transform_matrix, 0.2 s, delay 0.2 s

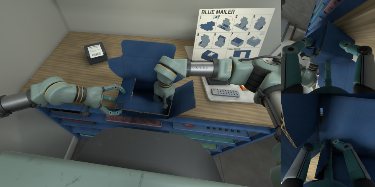R 457 -54 878, 12 -5 -99, 45 89 0, 2, tips 0 -9 147, 6 6 146, -7 6 147. L 383 151 939, 34 -70 -63, 42 71 -57, 78, tips 0 42 146, 46 -25 146, -40 -23 146. Base. Head 7 55. Camera 92 11 1430, 57 7 -82, 13 -99 0
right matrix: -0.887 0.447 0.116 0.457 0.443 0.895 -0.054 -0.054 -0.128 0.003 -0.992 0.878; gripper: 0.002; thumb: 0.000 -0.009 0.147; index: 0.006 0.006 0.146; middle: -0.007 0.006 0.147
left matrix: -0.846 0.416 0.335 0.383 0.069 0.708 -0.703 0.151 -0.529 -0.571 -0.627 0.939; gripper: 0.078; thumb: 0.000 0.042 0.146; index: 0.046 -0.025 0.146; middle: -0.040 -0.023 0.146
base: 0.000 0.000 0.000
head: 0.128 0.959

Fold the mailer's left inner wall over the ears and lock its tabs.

right matrix: -0.889 0.443 0.116 0.458 0.440 0.897 -0.052 -0.055 -0.127 0.005 -0.992 0.866; gripper: 0.000; thumb: 0.000 -0.005 0.145; index: 0.005 0.002 0.145; middle: -0.005 0.003 0.145
left matrix: -0.861 0.390 0.325 0.396 0.085 0.742 -0.665 0.145 -0.501 -0.546 -0.672 0.939; gripper: 0.076; thumb: 0.000 0.047 0.146; index: 0.040 -0.023 0.147; middle: -0.043 -0.025 0.147
head: 0.130 0.958
